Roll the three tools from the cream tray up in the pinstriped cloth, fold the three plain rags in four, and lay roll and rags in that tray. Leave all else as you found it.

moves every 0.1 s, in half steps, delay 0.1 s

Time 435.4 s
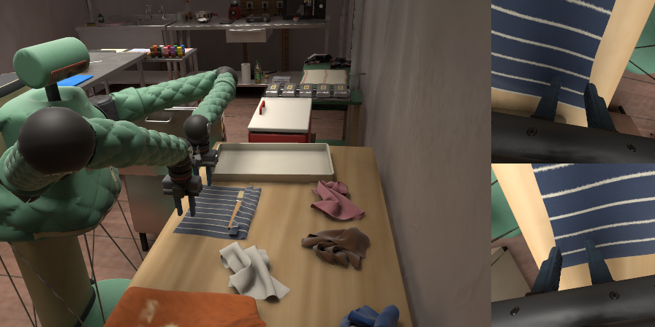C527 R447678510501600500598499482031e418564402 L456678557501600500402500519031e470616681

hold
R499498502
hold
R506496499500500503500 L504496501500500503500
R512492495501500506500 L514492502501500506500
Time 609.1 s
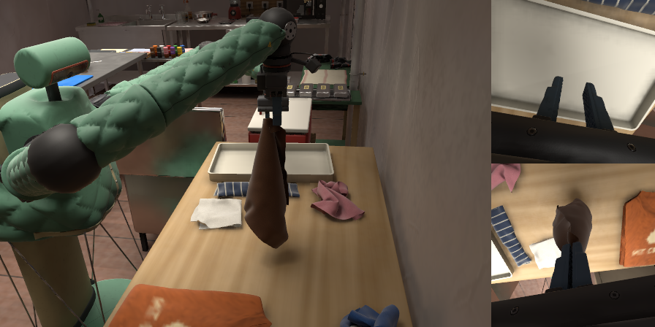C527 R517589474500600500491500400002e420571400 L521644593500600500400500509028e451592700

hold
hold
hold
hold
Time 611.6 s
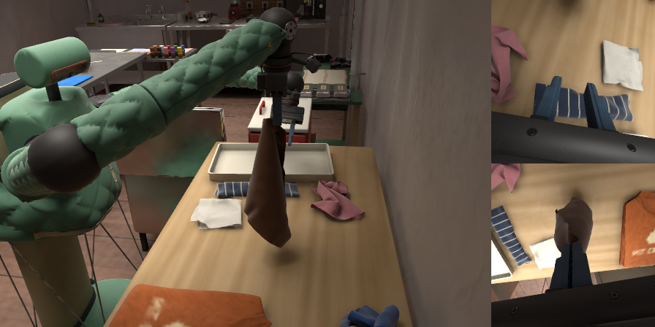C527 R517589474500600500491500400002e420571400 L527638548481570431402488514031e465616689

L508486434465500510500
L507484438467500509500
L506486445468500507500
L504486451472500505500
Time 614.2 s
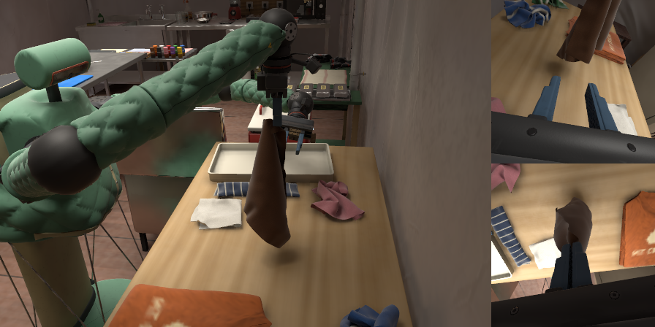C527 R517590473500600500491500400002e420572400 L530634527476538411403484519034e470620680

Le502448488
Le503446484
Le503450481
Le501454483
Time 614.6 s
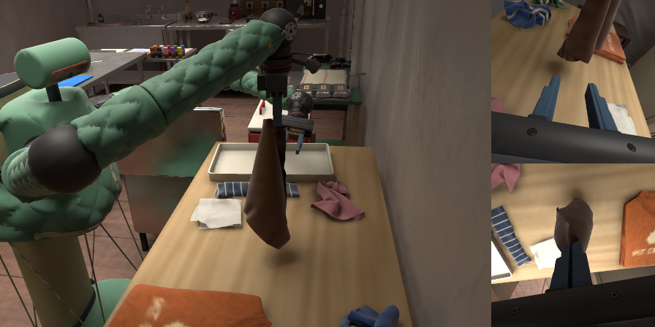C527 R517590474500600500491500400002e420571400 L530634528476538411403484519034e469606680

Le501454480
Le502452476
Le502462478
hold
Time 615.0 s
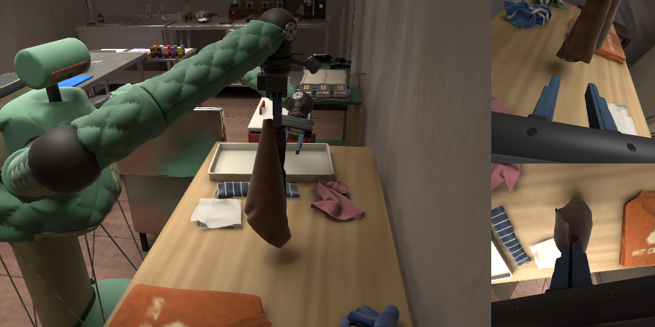C527 R517590474500600500491500400002e420571400 L530633528476538411403484519034e467595678

hold
hold
hold
hold
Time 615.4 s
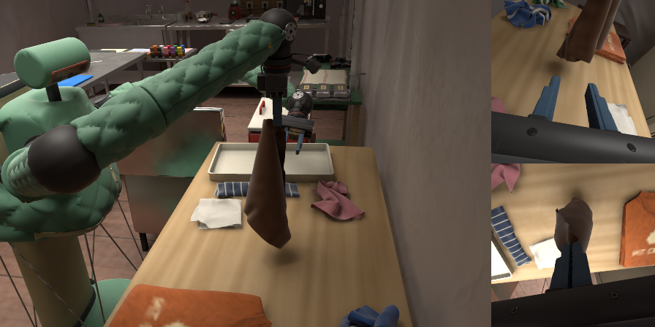C527 R517590474500600500491500400002e420571400 L530634528476538411403484519034e467594678

R496496502
hold
hold
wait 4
R497496503500496500500 L497496500
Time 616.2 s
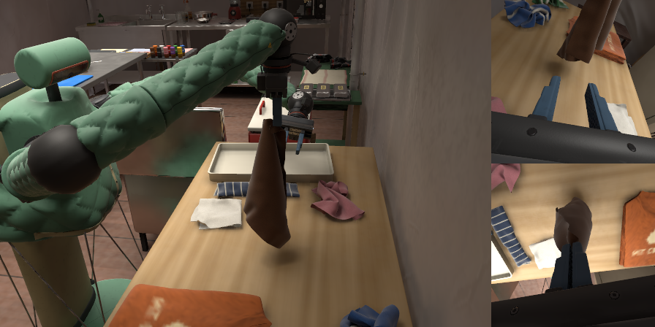C527 R517590474500600500491500400002e420571400 L530634528476538411403484519034e467594678

R497494503500492500500 L494496498
R497492503500488500500 L492494494501500498500
R496488505500482500500 L489494488503502497500
R498486506500476500500 L487492484504502495500e510492475
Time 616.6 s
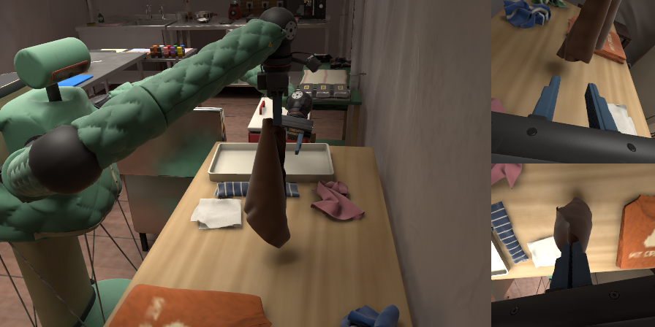C527 R517589474500600500500500400002e421571400 L529633526476539411403485520034e467593677

R498484506500472500500 L486492483504502495500e509486474
R498484506500470500500e510488516 L486490483504502495500
R498484506498472499500e503476518 L486492483504502495500
R498484506498472499500e507484516 L484492484502502494500
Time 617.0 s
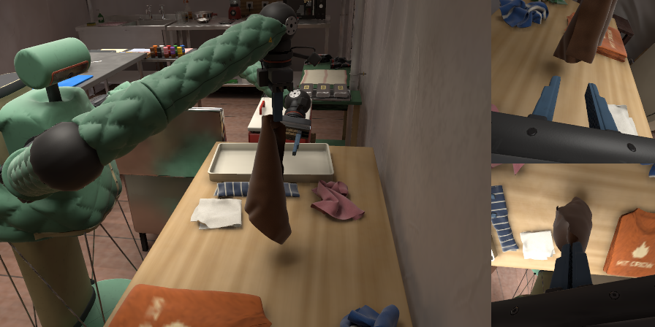C527 R517586474500600500518500402002e421570401 L526632522476542413403487521034e468589674

R499484507500470500500e516498516 L484492484502500494500
R499486507500470500500 L487492484504500495500
R499486507500472500500 L486492483504502495500
R498484506500472500500 L486492483503502497500
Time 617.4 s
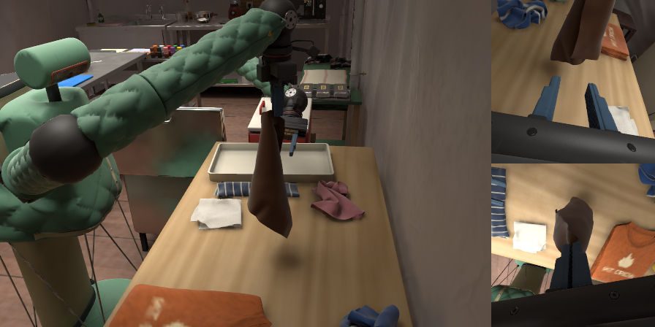C527 R517583476500600500541500409002e421568403 L523631518477546414403490521034e468585671

R498484506500472500500e510490516 L486492483503502497500
R498484506500472500500e502476517 L486490483504502495500
R495482506500470500500e507484516 L484490484504502495500
R498486506500472500500e515500513 L484492484504502495500
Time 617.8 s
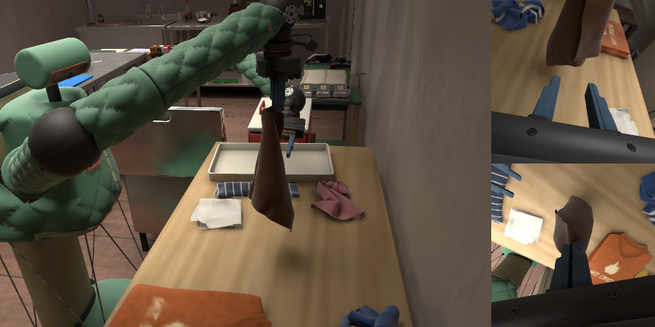C527 R517581476500600500560500420002e420564404 L521629514477548416403493522034e468582667

R501488506500472500500 L486494483504502495500
R501486506500470500500 L487492481504502495500
R498484506500472500500e510492516 L487492484504502495500
R496482507498472499500e502478520 L484490484
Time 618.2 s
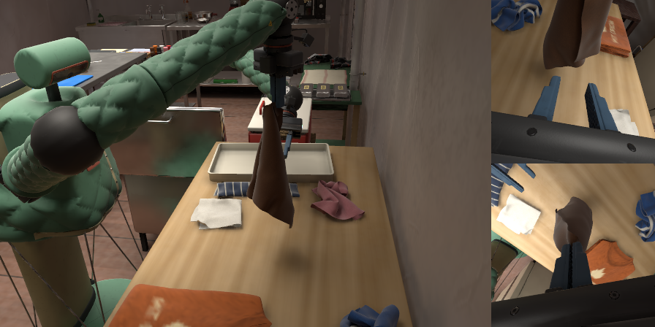C527 R518579477500600500576500434002e420563406 L518629509477552417403495524034e468578664

R495482509498472499500e507486519 L482490485504502495500
R496484507500472500500e517500514 L484490484504502495500
R499486504500472500500e521506512 L488492483504500495500
R500488503500470500500e518504513 L488494483504500495500
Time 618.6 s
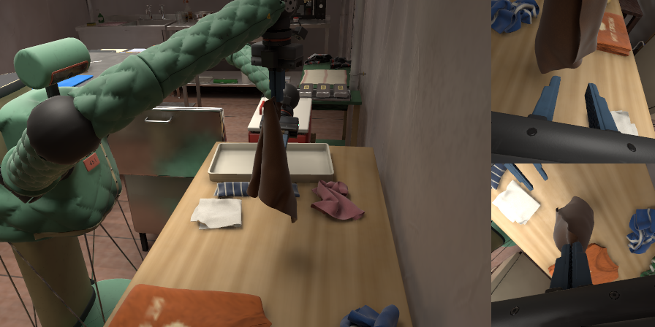C527 R517575478500600500588500452002e420560407 L515627505478554419403497525034e468574660

R499486504500472500500e512494517 L486492483504502495500
R496484507500474500500e505482519 L486492486
R496486507498478499500e507488516 L488492490501502496500
R498488506498484499500e514500512 L491492495
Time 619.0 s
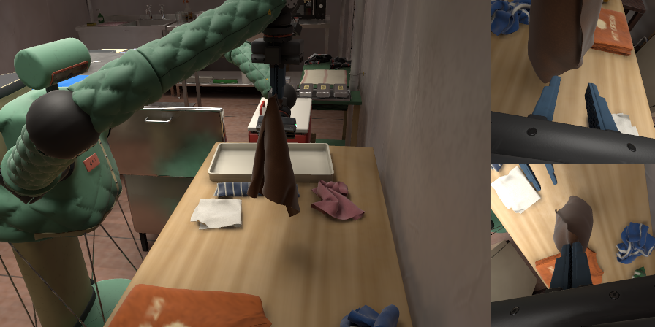C527 R517573478500600500595500470002e419557409 L513626502478557420403500526034e467571657

R499494504500490500500e517506511 L495494496501500498500
hold
R497496503 L497498500
hold
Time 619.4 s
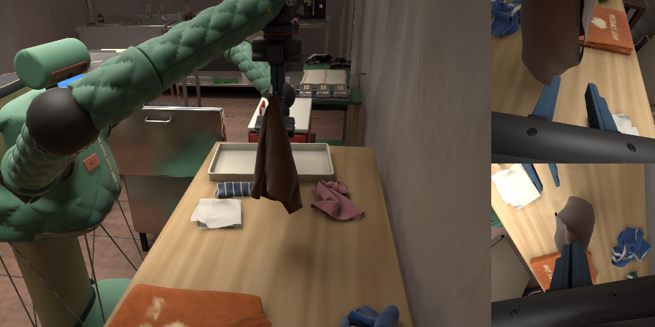C527 R518573478500600500597500474002e419557409 L512626501479557421403500526034e467570656

hold
hold
hold
L499498504
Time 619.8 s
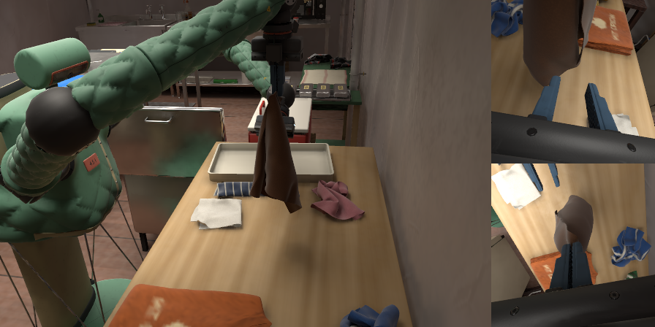C527 R518573479500600500597500474002e419557409 L512626501479557421403500526034e467570656

R499498504 L499498507
hold
R498496506
hold
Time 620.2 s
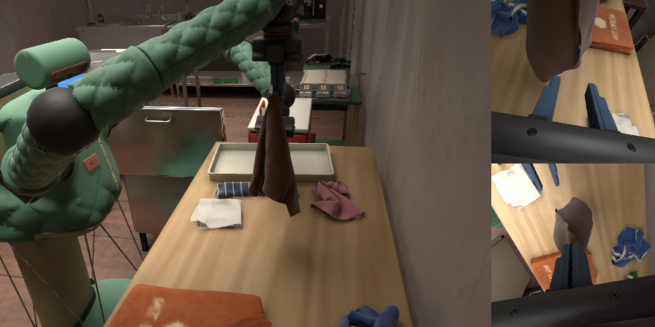C527 R518573479500600500597500474002e419557409 L512626502479557421403500526034e467570656

hold
hold
hold
hold
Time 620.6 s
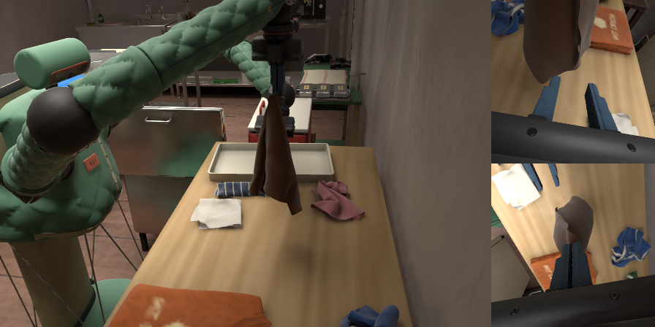C527 R518573479500600500597500474002e419557409 L512626502479557421403500526034e467570656

hold
hold
hold
hold
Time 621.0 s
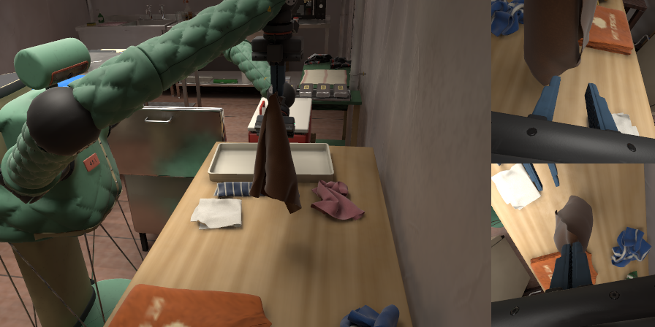C527 R518573479500600500597500474002e419557409 L512626502479557421403500526034e467570656

hold
hold
hold
L496498499
L494500492500502500497
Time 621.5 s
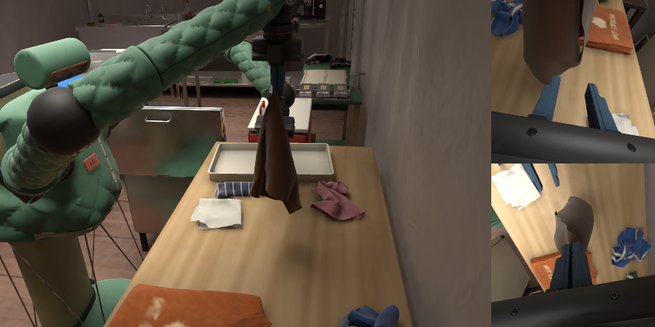C527 R518573479500600500597500474002e419557409 L512626501479557421403500526034e467570656

L488504483497504500500
L484508476497504500500
L482510469497504500500
L480510465497506500500e522522464
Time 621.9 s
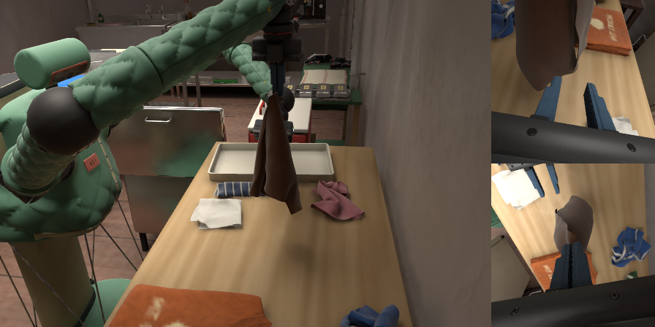C527 R518573479500600500597500474002e419557409 L510628496476556421404500529031e469572653

L478516464497506500500
L480516465497504500500
L483518465497504500497
L484518466
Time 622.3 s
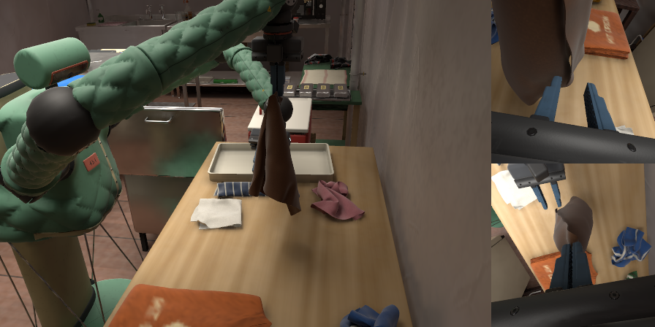C527 R518573479500600500597500474002e419557409 L506633487473555421405500533031e473576646

L486518470
L488516474
L490510481
L495504491
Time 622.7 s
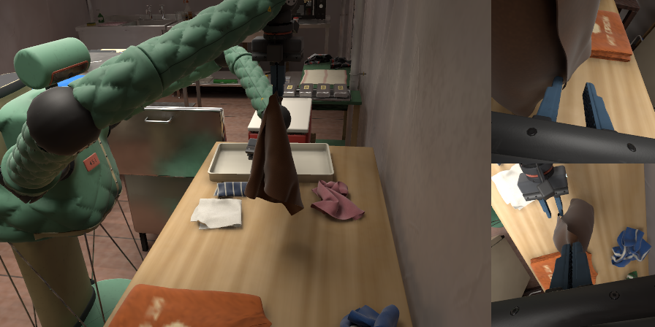C527 R518573479500600500597500474002e419557409 L504637481473555421406500533028e475577641

L497500497
hold
hold
hold
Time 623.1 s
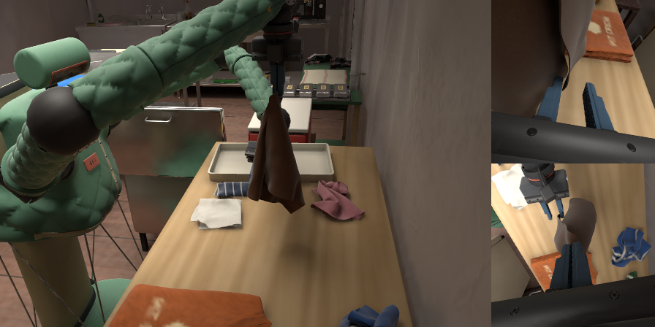C527 R518573479500600500597500474002e419557409 L504637481473555421406500533028e475578640

hold
hold
hold
hold
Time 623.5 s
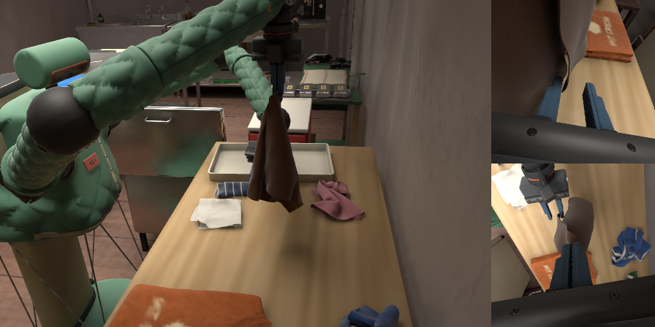C527 R518573479500600500597500474002e419557409 L504637481473555421406500533028e475578640

hold
L497498500500500500492
L497500497500500500482
L495500496
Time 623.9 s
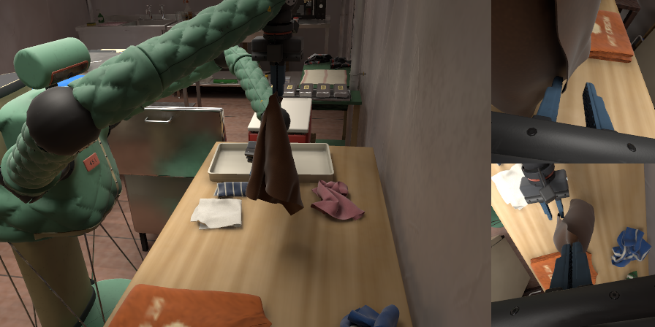C527 R518573479500600500597500474002e419557409 L503637480473555421406500533028e475578640

hold
hold
L497496500500500500490
hold
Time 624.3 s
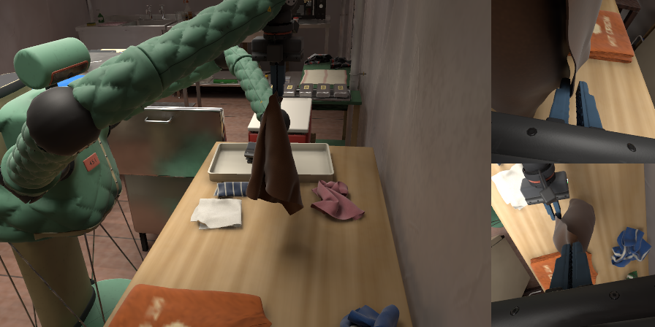C527 R518573479500600500597500474002e419557409 L503638480473555421406500533002e475578639

hold
L497498503
hold
hold
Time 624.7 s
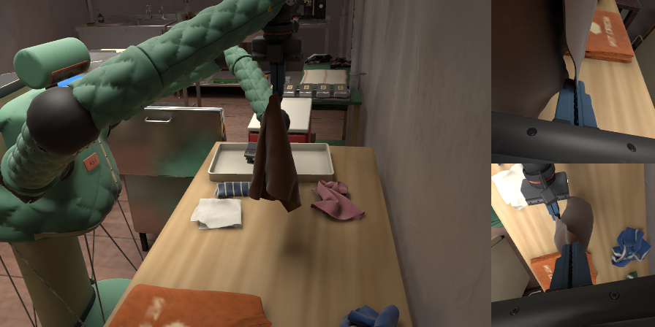C527 R518573479500600500597500474002e419557409 L503638480473555421406500533002e475578639

hold
hold
hold
hold
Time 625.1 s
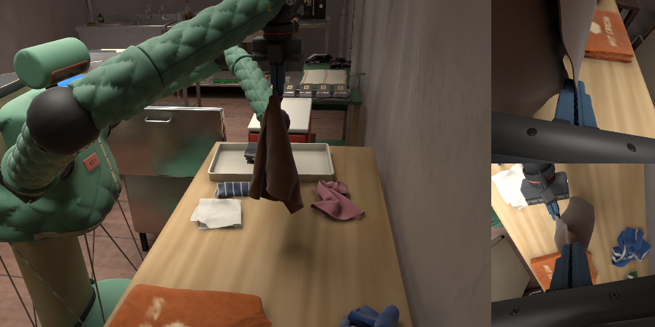C527 R518573479500600500597500474002e419557409 L503638480473555421406500533002e475578639

hold
hold
hold
hold
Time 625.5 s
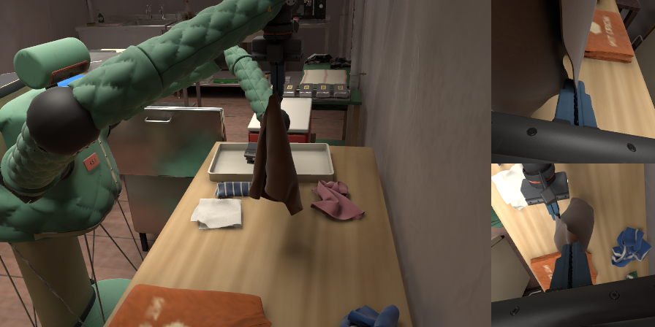C527 R518573479500600500597500474002e419557409 L503638480473555421406500533002e475578639

hold
hold
hold
hold
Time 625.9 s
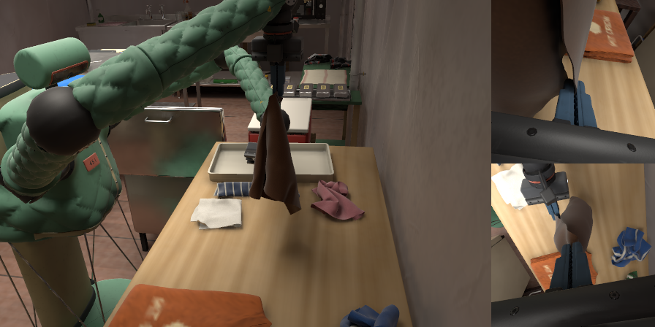C527 R518573479500600500597500474002e419557409 L503638480473555421406500533002e475578639

hold
hold
L497496503
R497496497500502500500 L498494506503500500500
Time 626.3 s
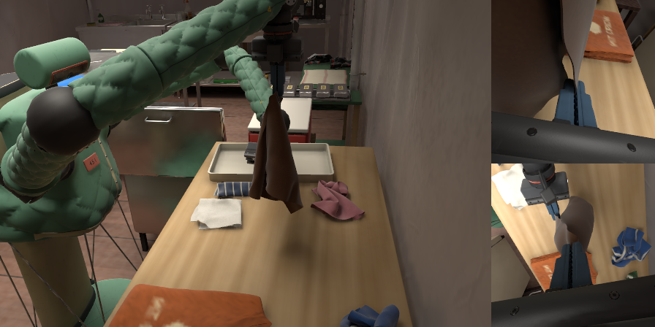C527 R518573479500600500597500474002e419557409 L503638480473555421406500533002e475578639

R494496492500506500500 L499490510506500499500e497488487
R490498481500512500500 L500486518511498496500
R486498473500516500500 L499482526517496496500
R481500466500520500500 L497478531522496495500
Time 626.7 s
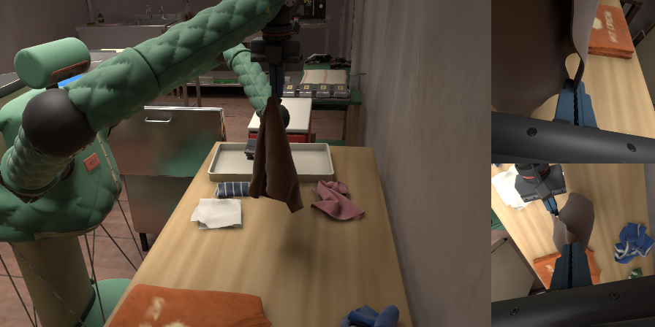C527 R516573475500600500594500466002e417558407 L503636483475561425405499531002e471569639

R480502462500524500500 L497476534525496495500
R478504464500524500500e486508483 L497476534528496495500
R478504466500524500500 L497476534528496495500
R477504471500524500500 L496474530526496493500
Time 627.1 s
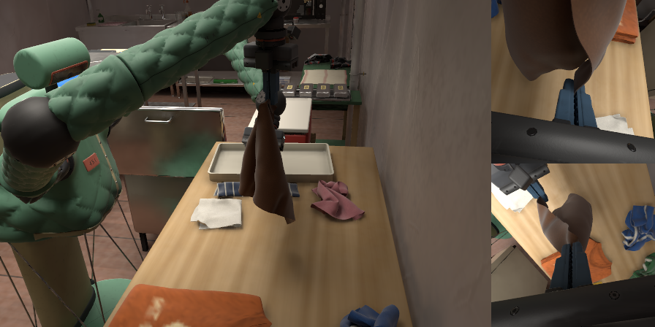C527 R512574466500600500586500450002e411559401 L503631490479575438404497528002e462552635

R475506471499524502500 L494474529526496493500
R475510471499526502500 L490474528528496495500e462442452
R473512473500526500500 L487474525528494495500e461444450
R471514473500526500500 L487474525526494493500e461450450
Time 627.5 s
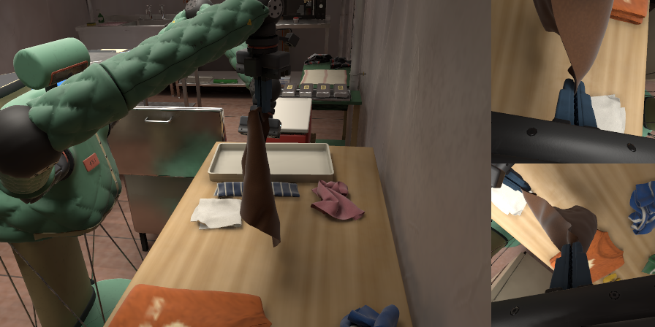C527 R507577459500600500576500434002e405561395 L502626495485587453403496524002e452538628

R469514474500524500500 L485476524526496493500e463456448
R471516478500524500500 L486476523527496496500
R473518480500524500500 L488476521527496496500
R473524480500526500500 L488478521526496493500
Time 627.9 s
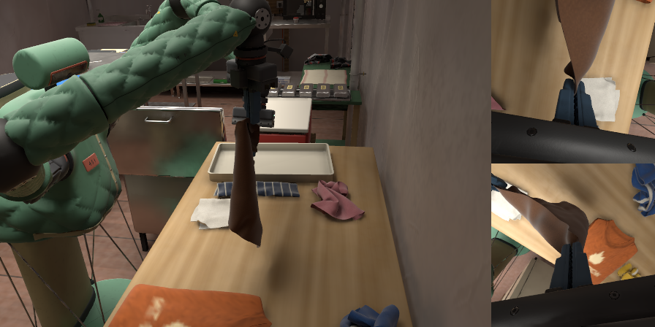C527 R501582454500600500562500422002e399564390 L499622500489595471402495520002e442527619

R471528481500526500500e478516479 L483476520526496493500e479480454
R469530482500524500500 L482476519528496495500e492492462
R470528486500524500500 L485476518528496495500e503502469
R473534488499526502500 L487478515526496493500e504506464
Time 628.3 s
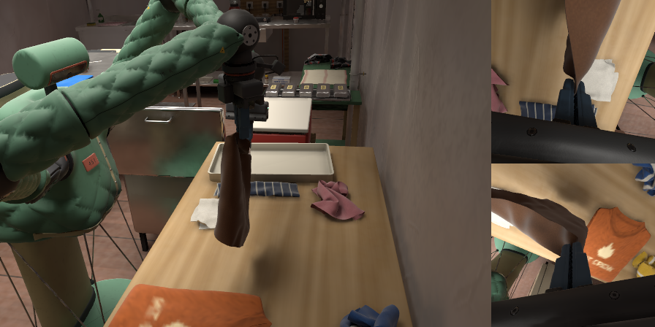C527 R495589449500600500546500411002e392567384 L496617503495599490401496517002e436522613

R475536490499526502500 L487480513525494495500e497500456
R475538490500524500500 L487482513527494496500e500502453
R475540490500524500500 L487482510526496493500e506508455
R477544494500526500500 L487482510526496493500e500506450
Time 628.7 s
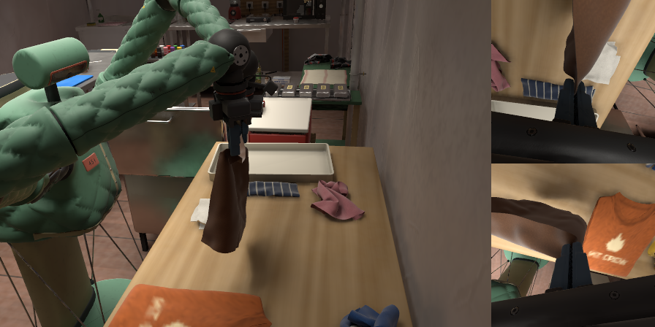C527 R491597447500600500531500405002e388571381 L494614505498600507401497513002e434521608

R480544496500524500500 L488482511525496495500e492502444
R481542497500522500500 L490484509525496495500e504508451
R484540497500520500500 L491486508522496495500e520518467
R490526499500514500500 L495490506515498497500e519518474
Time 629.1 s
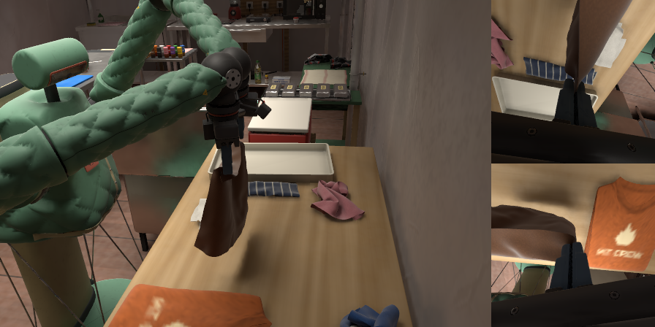C527 R487607445500600500514500401002e384575377 L492611507502597525400499510002e432520601

R493516502500508500500 L496494507508498499500
R496504505
R496498505500502500500
hold
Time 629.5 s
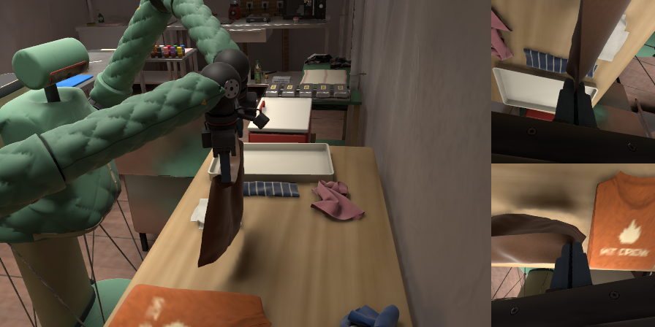C527 R486610445500600500509500400002e383577376 L492610507502595530400499509002e432520599

hold
hold
hold
hold
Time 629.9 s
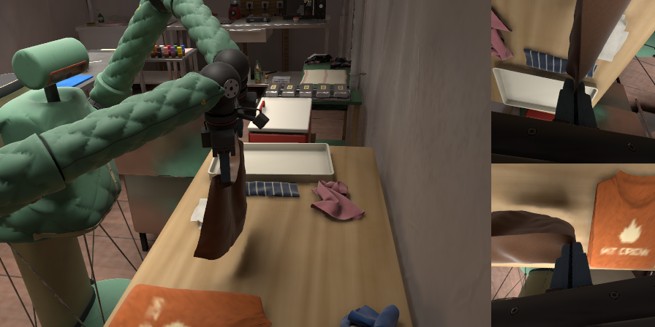C527 R486610445500600500509500400002e383577376 L492610507502595530400499509002e432520599

hold
hold
hold
hold
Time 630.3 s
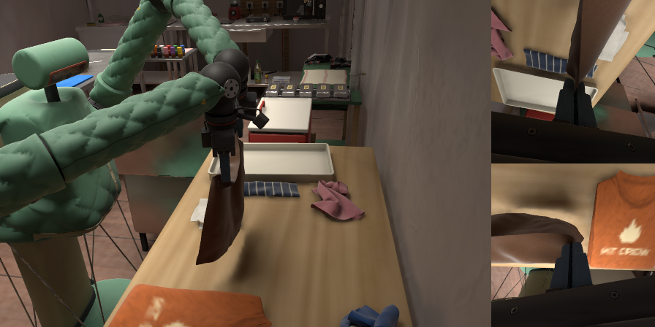C527 R486610445500600500509500400002e383577376 L492610507502595530400499509002e432520599

hold
hold
hold
hold
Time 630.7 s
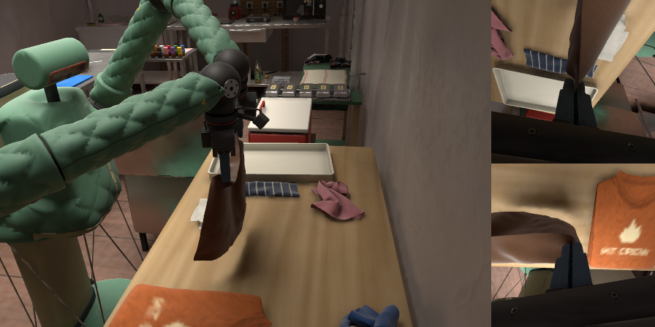C527 R486610445500600500509500400002e383577376 L492610507502595530400499509002e432520599

hold
hold
hold
hold
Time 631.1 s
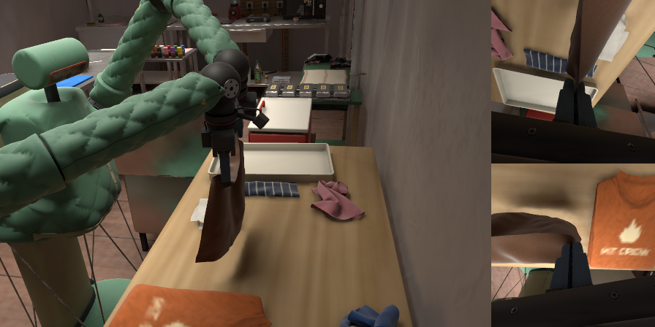C527 R486610445500600500509500400002e383577376 L492610507502595530400499509002e432520599

hold
hold
hold
R504494501 L504494501
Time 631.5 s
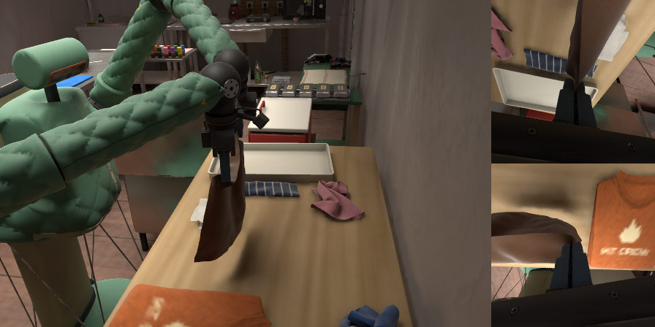C527 R486610445500600500509500400002e383577376 L492610507502595530400499509002e432520599

R513490500500498500500 L513490503
R527486499500494500500 L529486503
R541482498498492499500 L541484503
R551482498498492499500 L550482503501500498500e526526472
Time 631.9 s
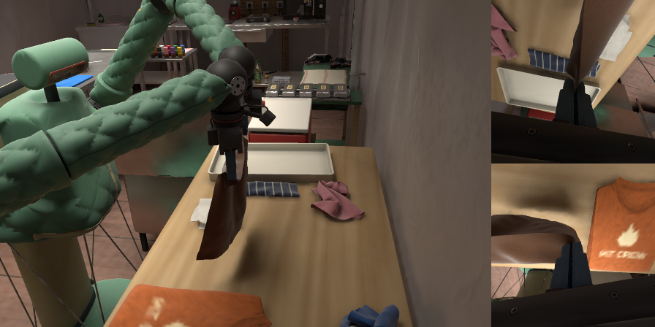C527 R492608444500600500512500401002e387576378 L498608507502595530400499509002e435523598

R558480496501490498500 L556480502e527528468
R556480495501490498500 L557482501e531532469
R558482496498490499500 L558486499e535538467
R558486496498490499500e550488531 L560488500e537540465
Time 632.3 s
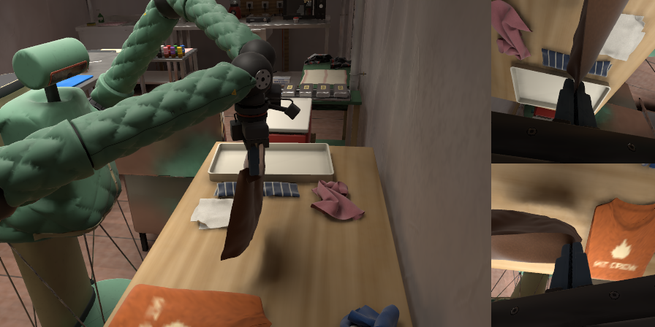C527 R505605443500600500520500402002e396573384 L511605507502595531400500509002e439527594

R562490497498490499500e551490532 L562490500e541546466
R562494497500492497500e554496532 L562494500e558562478
R562498497e554500532 L562500497e560568477
R565500497498498499500e559502536 L565502497
